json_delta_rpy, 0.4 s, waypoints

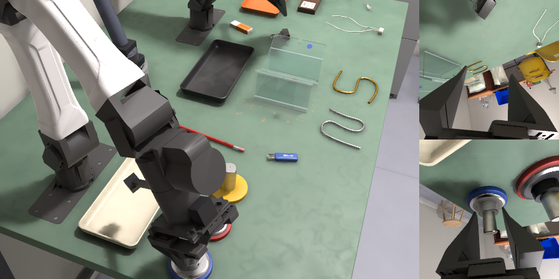R 329 -384 31, 47 -13 -87, 27 96 0, 44. L 307 295 120, 61 -5 -79, 53 76 37, 75. Camera 501 -744 657, -26 67 -69, 93 38 1

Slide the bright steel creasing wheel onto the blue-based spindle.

{"right": {"position": {"x": -1.2, "y": 0.9, "z": 61.4}, "rotation": {"roll": -1.9, "pitch": -6.4, "yaw": 0.3}, "grip": 0.58}, "left": {"position": {"x": 0.0, "y": 0.1, "z": 0.0}}}
